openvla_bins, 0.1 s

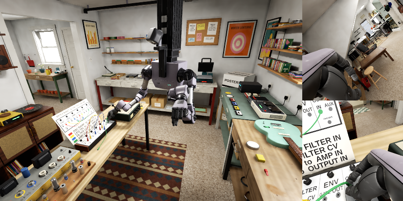R -458 203 1557, -34 91 -25, -67 -5 75, 0, tips 14 37 125, 21 52 126, 5 44 67, -12 41 59, -27 38 54. L 133 125 791, -7 99 -9, 33 11 94, 7, tips 15 -31 124, 22 -62 125, 5 -43 74, -11 -40 66, -27 -37 59. Base. Camera 1678, -3 -92 -38

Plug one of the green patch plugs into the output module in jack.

128 129 129 128 128 128 0 128 128 128 128 128 128 128 128 127 128 128 128 128 128 128 128 128 128 128 128 128 18 128 128 128 128 128 128 128 128 128 128 128 128 128 128 128 128 128 128
